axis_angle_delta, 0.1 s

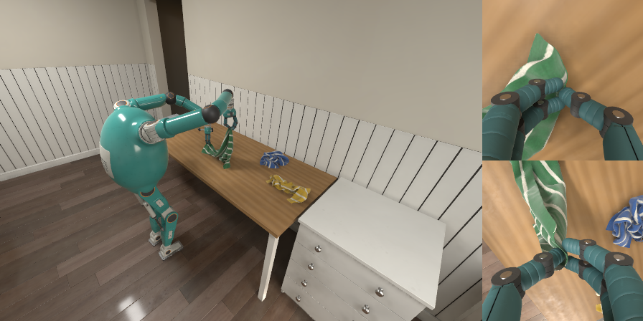R 509 -315 1123, 17 0 -99, 91 -39 16, 0, tips 0 -6 144, 12 7 145, -12 7 146. L 540 -11 883, 1 -2 -100, 74 67 -1, 0, tips 0 5 143, 12 -8 145, -12 -4 143. Base. Camera -407 -1263 1666, 63 58 -52, 70 -72 5

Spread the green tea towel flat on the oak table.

right position: 0.0 0.0 0.0; thumb: 0.0 0.9 -0.4; index: 0.0 -0.7 -0.2; middle: 0.0 -0.8 -0.3
left position: -0.4 0.6 1.5; rotation: 0.11 0.99 -0.09 0.2; gripper: 0.0; thumb: 0.0 -0.7 -0.3; index: 0.0 0.7 -0.3; middle: 0.0 0.2 -0.1
base: 0.0 0.0 0.0
